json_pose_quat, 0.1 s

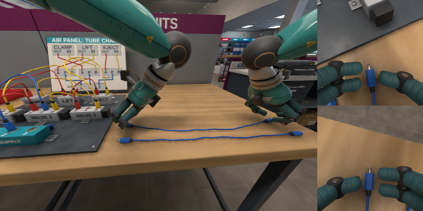R 501 -373 871, 12 -58 -80, -92 -37 13, 19, tips 0 -19 130, 12 17 130, -12 18 130. L 477 103 874, 11 57 -81, 93 -36 -13, 19, tips 0 19 129, 12 -17 131, -12 -18 131. Base. Head 0 26. Camera 200 0 1058, 90 0 -43, 0 -100 0
{"right": {"position": [0.501, -0.373, 0.871], "rotation": [0.224, 0.796, -0.517, 0.221], "gripper": 0.019, "thumb": [0.000, -0.019, 0.130], "index": [0.012, 0.017, 0.130], "middle": [-0.012, 0.018, 0.130]}, "left": {"position": [0.477, 0.103, 0.874], "rotation": [0.220, -0.796, -0.522, -0.213], "gripper": 0.019, "thumb": [0.000, 0.019, 0.129], "index": [0.012, -0.017, 0.131], "middle": [-0.012, -0.018, 0.131]}, "base": [0.000, 0.000, 0.000], "head": [0.001, 0.449]}

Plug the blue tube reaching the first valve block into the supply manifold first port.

{"right": {"thumb": [0.000, -0.019, 0.129]}, "left": {"position": [0.478, 0.100, 0.874], "rotation": [0.214, -0.821, -0.482, -0.221], "thumb": [0.000, 0.020, 0.129], "index": [0.012, -0.017, 0.130]}}
